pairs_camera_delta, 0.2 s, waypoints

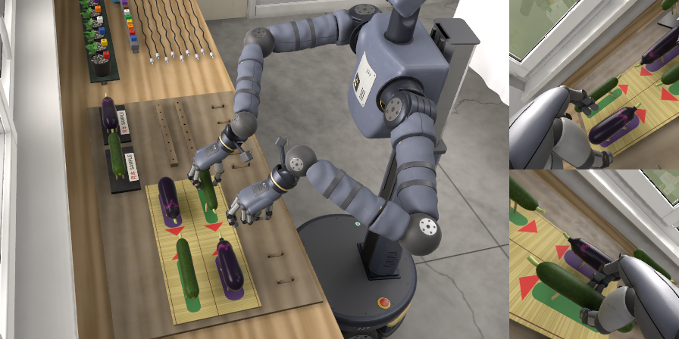R -140 41 1661, -8 72 69, -96 13 -25, 29, tips 16 23 124, 23 68 125, 6 68 125, -10 43 56, -22 42 51. L -10 122 1426, -6 72 69, 97 -11 20, 66, tips 15 -6 124, 24 -87 126, 6 -87 126, -10 -41 66, -21 -39 60. Base. Camera 2042, 6 -72 -69

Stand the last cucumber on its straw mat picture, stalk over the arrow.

R: position x=+1 y=+2 z=+2 rotation rx=-0.2 ry=+0.0 rz=+0.0 grip=-15 thumb thumb_x=+1 thumb_y=+19 thumb_z=-5 index index_x=+0 index_y=-9 index_z=-2 middle middle_x=+0 middle_y=-8 middle_z=-3 ring ring_x=+0 ring_y=+0 ring_z=+0 little little_x=+1 little_y=+0 little_z=+0 | L: position x=+1 y=+0 z=+0 rotation rx=+0.1 ry=-0.1 rz=+0.0 grip=+1 thumb thumb_x=+0 thumb_y=+0 thumb_z=+0 index index_x=+0 index_y=+0 index_z=+0 middle middle_x=+0 middle_y=+0 middle_z=+0 ring ring_x=+0 ring_y=+0 ring_z=-1 little little_x=+0 little_y=+0 little_z=+0 | base forward=+0 left=+0 turn_left=+0.0
